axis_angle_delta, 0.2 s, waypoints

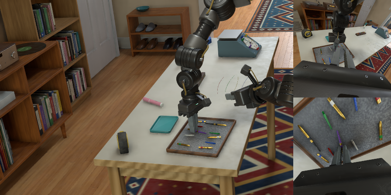R 557 -408 19, 0 0 -100, 91 42 0, 6. L 504 -221 203, 11 -93 -34, -99 -12 0, 14. Camera 1341 1045 878, -36 -85 -40, -89 43 -12

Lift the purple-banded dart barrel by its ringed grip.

right position: 0.0 0.0 0.0; gripper: 0.0
left position: 0.0 0.0 0.0
